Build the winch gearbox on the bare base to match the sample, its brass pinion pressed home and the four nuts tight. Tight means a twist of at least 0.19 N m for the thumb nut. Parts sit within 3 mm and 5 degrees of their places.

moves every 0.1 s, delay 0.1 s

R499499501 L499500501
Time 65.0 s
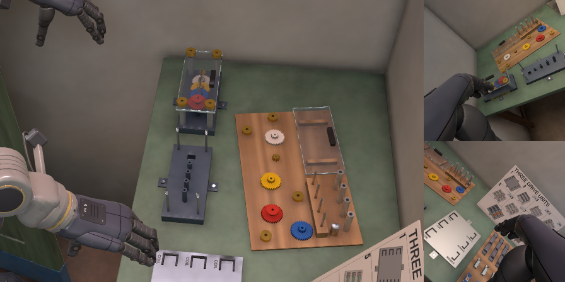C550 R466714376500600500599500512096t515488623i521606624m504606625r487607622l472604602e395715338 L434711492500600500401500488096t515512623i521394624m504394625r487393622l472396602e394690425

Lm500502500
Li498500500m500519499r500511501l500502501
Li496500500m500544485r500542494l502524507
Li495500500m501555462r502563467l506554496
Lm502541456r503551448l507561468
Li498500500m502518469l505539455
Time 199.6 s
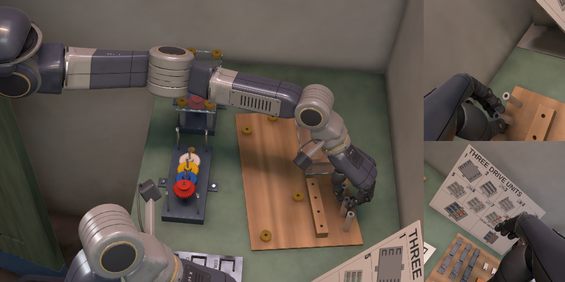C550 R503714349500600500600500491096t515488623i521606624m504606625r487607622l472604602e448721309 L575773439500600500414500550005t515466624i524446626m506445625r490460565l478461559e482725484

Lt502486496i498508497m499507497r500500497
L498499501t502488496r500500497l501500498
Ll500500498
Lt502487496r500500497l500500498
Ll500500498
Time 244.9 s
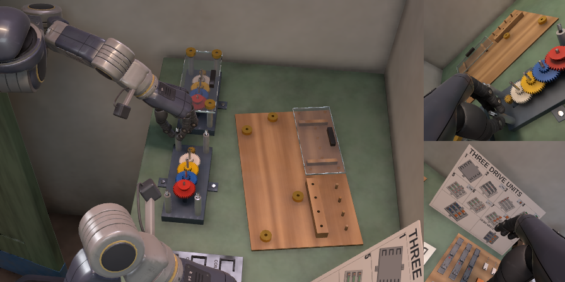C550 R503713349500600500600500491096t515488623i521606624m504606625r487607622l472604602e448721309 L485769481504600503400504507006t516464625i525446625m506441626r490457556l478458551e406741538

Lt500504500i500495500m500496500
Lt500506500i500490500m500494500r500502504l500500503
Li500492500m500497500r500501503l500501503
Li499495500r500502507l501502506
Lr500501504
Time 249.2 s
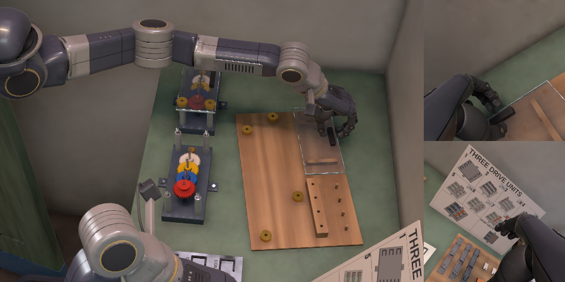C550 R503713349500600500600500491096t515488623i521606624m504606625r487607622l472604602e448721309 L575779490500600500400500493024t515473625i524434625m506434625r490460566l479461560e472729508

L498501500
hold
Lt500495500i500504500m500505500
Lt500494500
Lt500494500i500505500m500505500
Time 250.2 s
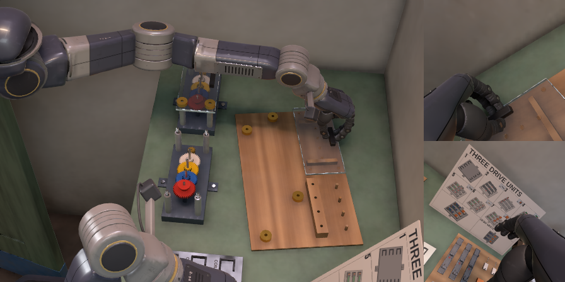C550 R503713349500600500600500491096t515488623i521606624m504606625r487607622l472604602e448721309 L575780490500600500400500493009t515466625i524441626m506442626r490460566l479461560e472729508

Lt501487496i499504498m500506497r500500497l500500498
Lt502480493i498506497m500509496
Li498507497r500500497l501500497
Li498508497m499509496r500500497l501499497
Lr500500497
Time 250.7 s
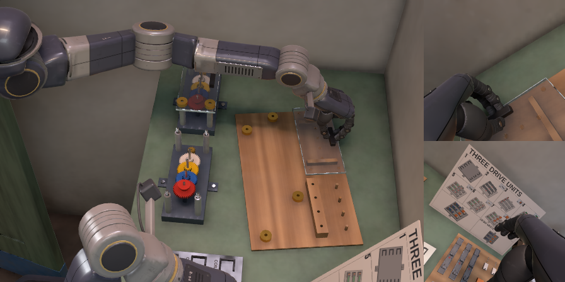C550 R503713349500600500600500491096t515488623i521606624m504606625r487607622l472604602e448721309 L575780490500600500400500493007t516464624i523442625m507442625r490460563l479461557e472729508

Lr500500497l500500498
Lr500500497l500500498
L499498500
L499492500r500499497l500499498
L498483499
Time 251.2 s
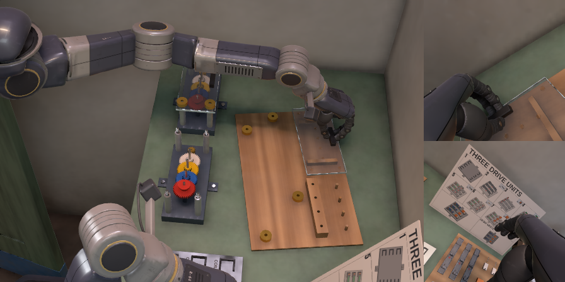C550 R503713349500600500600500491096t515488623i521606624m504606625r487607622l472604602e448721309 L575780490500600500400500493007t516464624i523442625m506442625r490460559l479460554e472729508

L494474498
L488469496500501500500r500499499l500499499e496487511
L474473490500502500500e490492519
L460482484500503501500e482500524
L453488481500503502500t501483494r499499499l500499499e480503523
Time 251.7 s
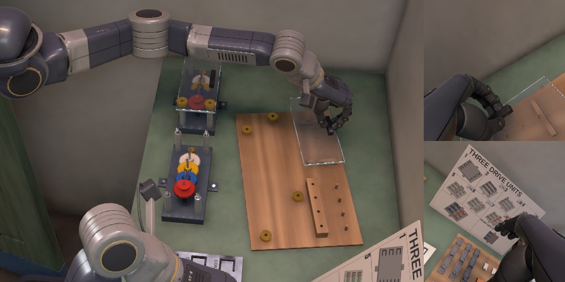C550 R503713349500600500600500491096t515488623i521606624m504606625r487607622l472604602e448721309 L569768488500600500400500494007t516464624i523442625m506443625r490459557l478459552e469725514

L450488480500503502500e480502521
L449489479500503502500
L449489479500503502500
L449488479500504503500
L450488479500504503500e488499510
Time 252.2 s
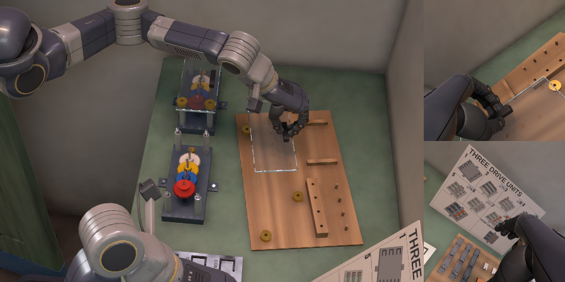C550 R503713349500600500600500491096t515488623i521606624m504606625r487607622l472604602e448721309 L539761476498600501400498501007t516464624i523442625m506443625r490458556l478458551e455727527

L450488479499504502500e489497509
L449488479499503502500e491497507
L449488479500503503500e495496505
L451489480500504503500e498496502
L457493482500503502500e500498500
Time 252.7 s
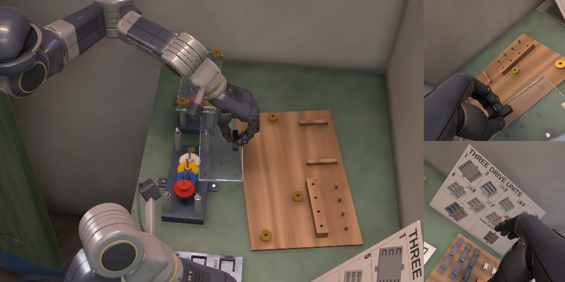C550 R503713349500600500600500491096t515488623i521606624m504606625r487607622l472604602e448721309 L515755465496600501400496507007t516464624i523442625m506443625r490458556l478458551e451726531

L466499486500502502500e500501500
L479506491e500504499
L491511496500501501500e498507500
L497509499e498506500
L498504500e499503500
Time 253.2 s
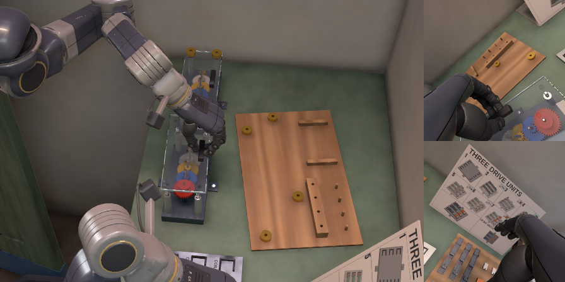C550 R503714349500600500600500491096t515488623i521606624m504606625r487607622l472604602e448721309 L499756459494600501401494510007t516464624i523442625m506443625r490458556l478458551e449727532

Le500501500
hold
hold
L500504500499502499500
L500508500498504497500
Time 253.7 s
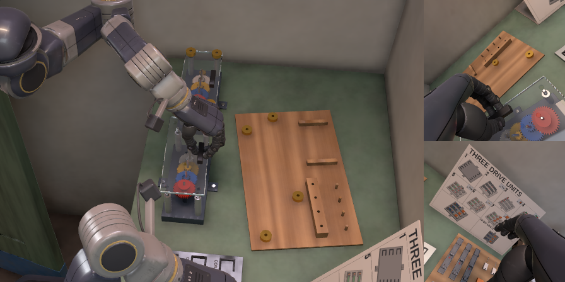C550 R503713349500600500600500491096t515488623i521606624m504606625r487607622l472604602e448721309 L499758459494600501401494511007t516464624i523442625m506443625r490458556l478458551e449728532

L499507500
L498504500
L499504500
L499504500
L499502500
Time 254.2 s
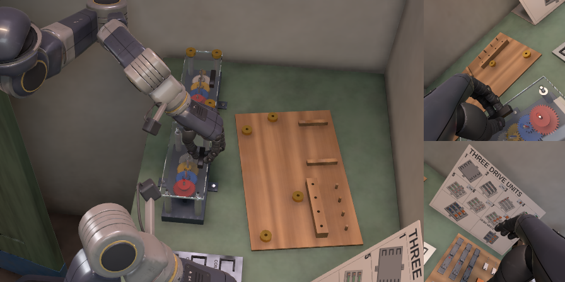C550 R503713349500600500600500491096t515488623i521606624m504606625r487607622l472604602e448721309 L499762459496600500401496514007t516464624i523442625m506443625r490458556l478458551e445732533

hold
hold
L499503500
L499506500
L499507500
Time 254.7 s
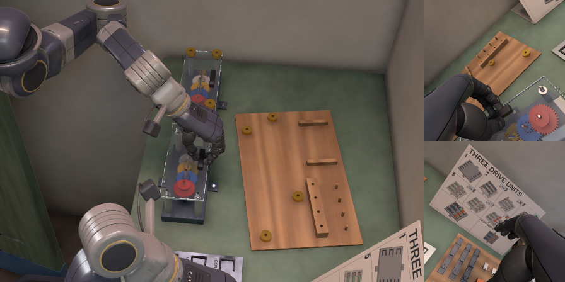C550 R503713349500600500600500491096t515488623i521606624m504606625r487607622l472604602e448721309 L499763459496600500401496514007t516464624i523442625m506443625r490458556l478458551e445733532

L499506500t500487496i500506498m500506498r500499500
Lt500495498i500502499m500502499r500499500
Lt500501500i500499500m500499500r500501500
Lt500502500i499498500m500498500r500501500
Lt500503500i499496500m500496500
Lt500504500i500495500m500495500
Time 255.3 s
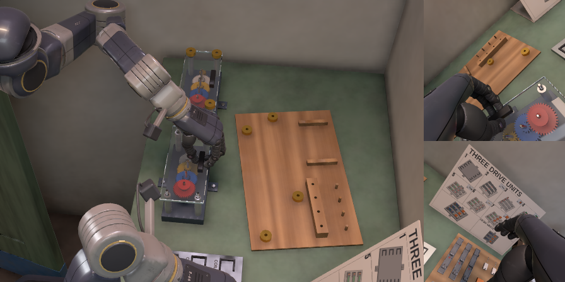C550 R503713349500600500600500491096t515488623i521606624m504606625r487607622l472604602e448721309 L500765459496600500401497514011t516467625i523441625m506442625r490458556l478458551e444734532

Lt500504500i501493501m500493501r500501502l500502503
Li501493501m500494501r500501506l501503505
Lt499503500i501494501m500495501r500501505l500501503
Lt499501500i501499500m500496501l501502503
Li500502500m500496501r500500502l501501503
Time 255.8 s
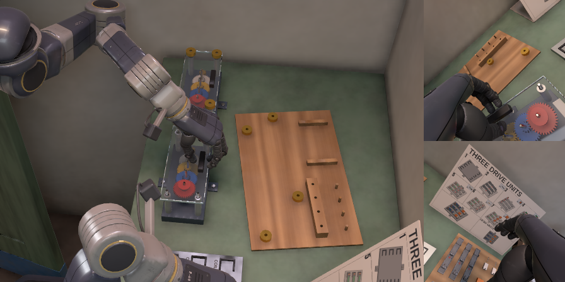C550 R502713349500600500600500491096t515488623i521606624m504606625r487607622l472604602e448721309 L499765459496600500401496514021t515471624i524433626m506436625r490459561l478460555e444734532

Li500503500r500500502
Lr500500502
Lm500501500r500500502l500500502
Lr500500502
L499496500t500507500i500493500m500495500r500500502
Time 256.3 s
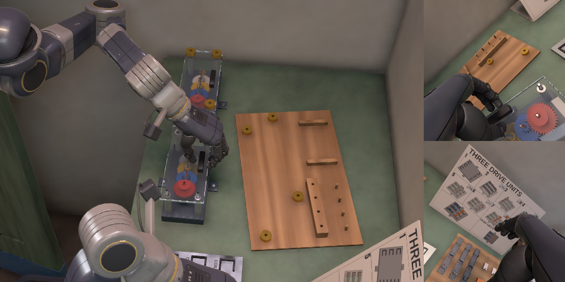C550 R503713349500600500600500491096t515488623i521606624m504606625r487607622l472604602e448721309 L499765459496600500401496514022t515471624i524436626m506434625r490460564l479461559e444734532

L500488499t500509500e506491500
L505484493500501499500t500506500m500495500e515487495
L513485485t500501500e524488490
L523493477500501499500
L531502468500502499500
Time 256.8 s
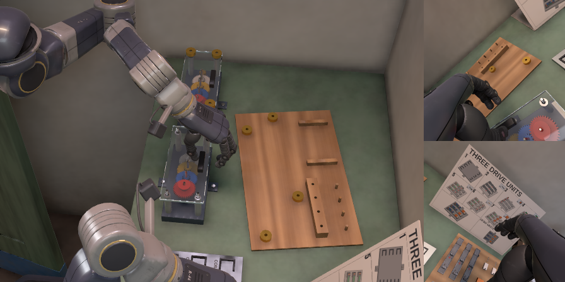C550 R502713349500600500600500491096t515488623i521606624m504606625r487607622l472604602e448721309 L504759454497600500401497515035t515478625i524429626m506428625r490460566l479461559e450730530

L535508463500502499500
L536509462500502498500e533497467
L535510462500502498500e529497467
L535511463499502498500e526499464
L531518467499502498500
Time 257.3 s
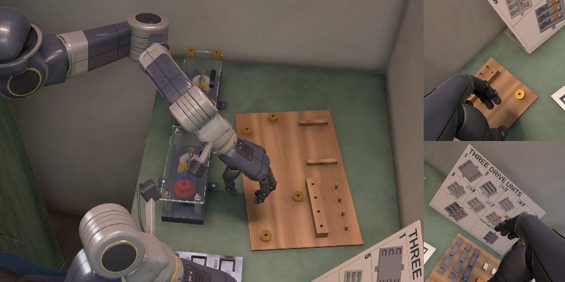C550 R503713349500600500600500491096t515488623i521606624m504606625r487607622l472604602e448721309 L524764434498600500402498519034t515478625i524429626m506428625r490460566l479461559e469728513

L523527476500502498500
L513530486
L505524495
L501515499
L499507500
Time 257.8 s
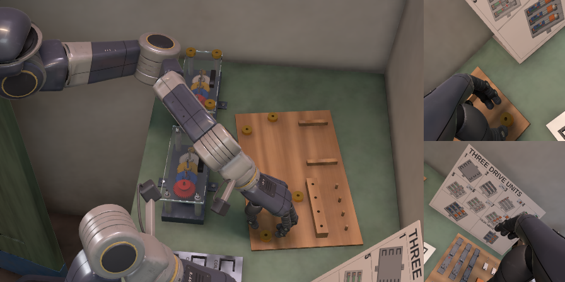C550 R503713349500600500600500491096t515488623i521606624m504606625r487607622l472604602e448721309 L533777424499600500402499521034t515478625i524429626m506428625r490460566l479461559e474734501

L499503501
L499501501
hold
hold
L498506501e499500502
L498512501
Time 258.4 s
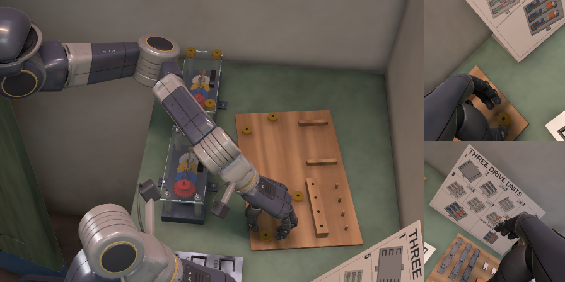C550 R503713349500600500600500491096t515488623i521606624m504606625r487607622l472604602e448721309 L533779424500600500402500521034t515478625i524429626m506428625r490460566l479461559e473734502

L499512501
L499510501
L499506500
hold
hold
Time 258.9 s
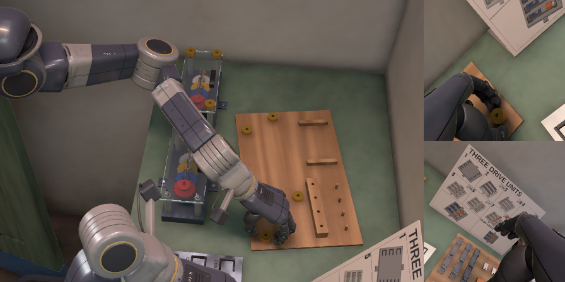C550 R503714349500600500600500491096t515488623i521606624m504606625r487607622l472604602e448721309 L533784425500600500402500521034t515478625i524429626m506428625r490460566l479461559e472736502

Lt500495500i500505500m500505500
Lt500494500i500506500
Lt500494500i500506500m500505500
Lt500495500i500506500m500505500
Lt500495500i500506500m500505500
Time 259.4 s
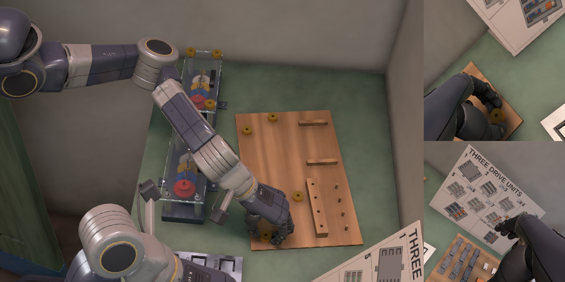C550 R503713349500600500600500491096t515488623i521606624m504606625r487607622l472604602e448721309 L533784424500600500402500521021t515471625i524436626m506434626r490460566l479461559e472736502

Lt500495500i500506500m500505500
Lt500498499i500502499m500501499
L499500501499500500500t501493498i499503498m500503498r500500499l500499499
Lt501490497i499504498m500504498r500500497l501500497
Ll501499497
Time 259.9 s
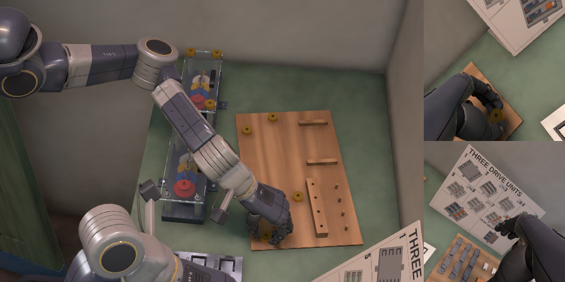C550 R503714349500600500600500491096t515488623i521606624m504606625r487607622l472604602e448721309 L533784424500600499402500521018t515470625i524438625m506436625r490460565l478461559e472737502

Lr500500497
Lr500500497l501499498
Lm500505498l500500498
L499498501r500500497l500500498
L499493501
L499485500r500499497l500499498
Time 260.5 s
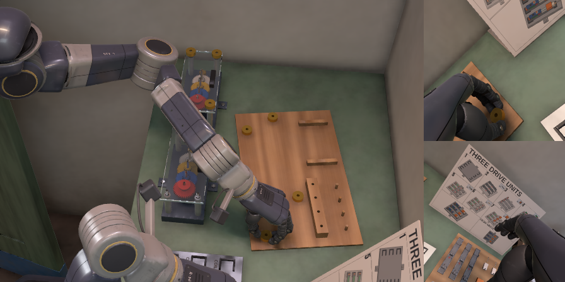C550 R503714349500600500600500491096t515488623i521606624m504606625r487607622l472604602e448721309 L533784425500600499402500521017t515469624i524438625m506436625r490460560l479460554e472737502

L498474501
L495465502e506482502
L488465505500495500500r500499498l500499498e505481504
L480472509500489500500
L472480512500485500500
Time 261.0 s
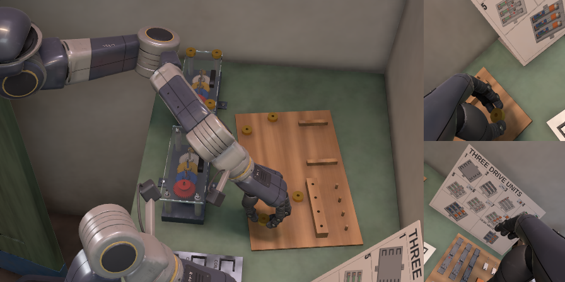C550 R503714349500600500600500491096t515488623i521606624m504606625r487607622l472604602e448721309 L530769426500600499401500516017t515469624i524438625m506436625r490458557l478459551e474730503

L467484514500484500500
L466485515501483500500
L465486515501482501500e502494500
L465486514500482501500e503491500
L465486515500483500500e504483501
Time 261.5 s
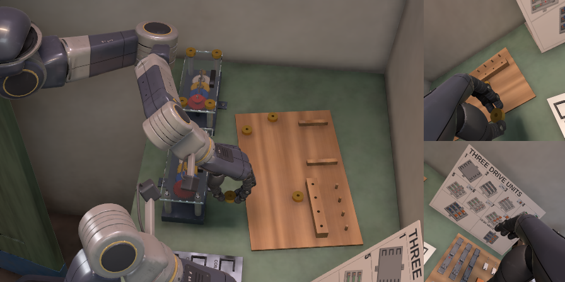C550 R503713349500600500600500491096t515488623i521606624m504606625r487607622l472604602e448721309 L510759434500600499402500481017t515469624i524438625m506436625r490458556l478458551e474727506

L468489513501484501500e506476501
L473493511501486501500e506473499
L483500507500491501500e503480499
L492507504e500490501
L497507502e499494503
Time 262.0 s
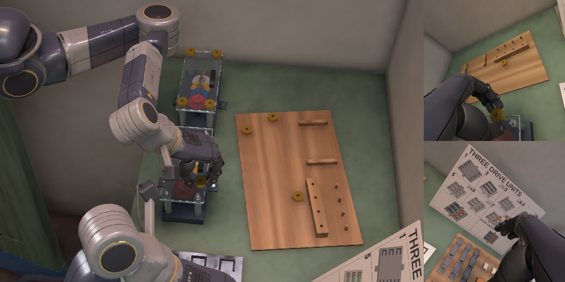C550 R502714349500600500600500491096t515488623i521606624m504606625r487607622l472604602e448721309 L499757439500600499408500461017t515469624i524438625m506436625r490458556l478458551e476717506

L498503501e500492500
hold
L499500500
L499500500500500500500
hold
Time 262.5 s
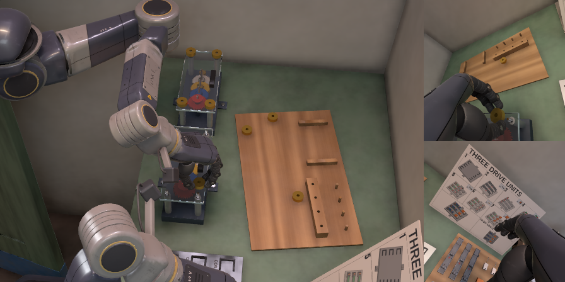C550 R503713349500600500600500491096t515488623i521606624m504606625r487607622l472604602e449721309 L498758439500600499408499462017t515469624i524438625m506436625r490458556l478458551e475714507

hold
L499501498e501497498
L498503496e502495497
L497505496e502494496
L497505496e503491495
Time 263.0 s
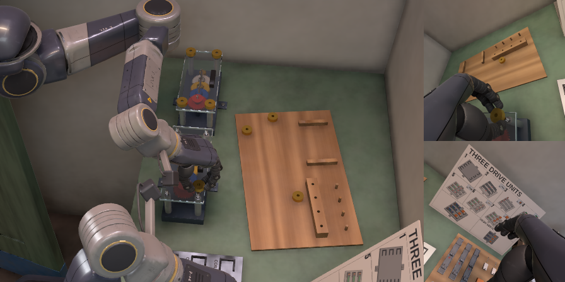C550 R503713349500600500600500491096t515488623i521606624m504606625r487607622l472604602e448720309 L498760438500600499408499461017t515469624i524438625m506436625r490458556l478458551e476713506

L498504498e502490496
L499503500e501492499
L499503501e501492500
L499504501e500495500
Le500497500
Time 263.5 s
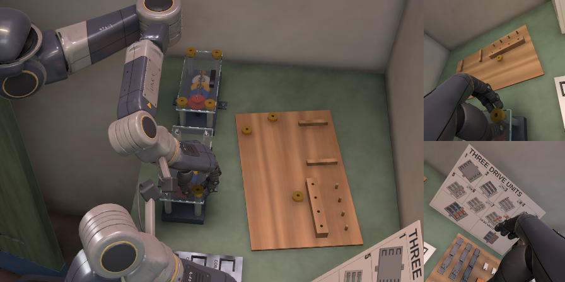C550 R503713349500600500600500491096t515488623i521606624m504606625r487607622l472604602e449721309 L498762437500600500408500461017t515469624i524438625m506436625r490458556l478458551e477709505

hold
hold
hold
L499501500
L499503500500504500500
L499503500500522500500e488496521
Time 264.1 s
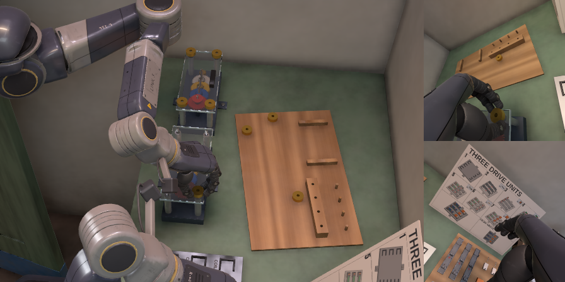C550 R503714349500600500600500491096t515488623i521606624m504606625r487607622l472604602e448721309 L498763437500600499407499462017t515469624i524438625m506436625r490458556l478458551e476708506

L499501501500541499500
L498500501499550499500e462495550
L499500501499550500500
L499500500500545500500e467491532
L499500500500540500500e475485522
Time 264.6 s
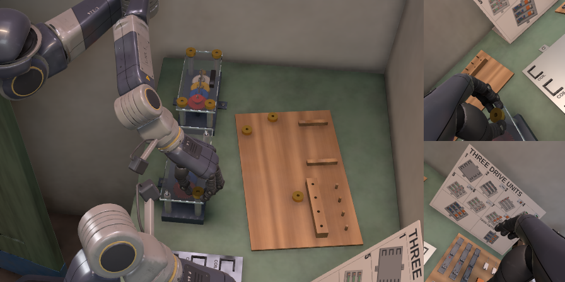C550 R502714349500600500600500491096t515488623i521606624m504606625r487607622l472604602e449721309 L497764437499600500405500531017t516469624i524439625m506436625r490458556l478458551e462706524

L499500500499534500500t499494498i499502499m500503499r500499500
L500500500499520499500t500498500i500501500m500501500
Lt500501500i500499500m500499500r500501500
L500499500499501500500t500502500i500497500m500497500r500501500
Lt500503500i500496500m500496500
